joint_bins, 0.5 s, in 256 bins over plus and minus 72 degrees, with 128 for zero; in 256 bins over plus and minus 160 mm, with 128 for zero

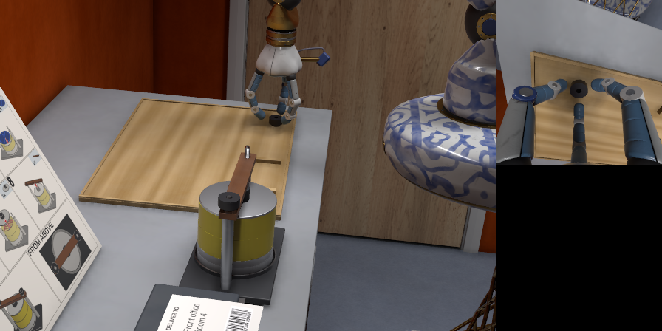R joints 21 34 5 118 -5 28 -88, 444 -119 836, 0 0 -100, 26 97 0, 42, tips 0 -29 147, 25 14 146, -25 14 146. Torso joints 535. Base. Camera 309 1409 1459, 11 -89 -44, -99 -14 5

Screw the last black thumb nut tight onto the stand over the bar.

128 130 128 128 128 126 128 70 128 130 128 126 127 128 130 127 128 128 128 128 128
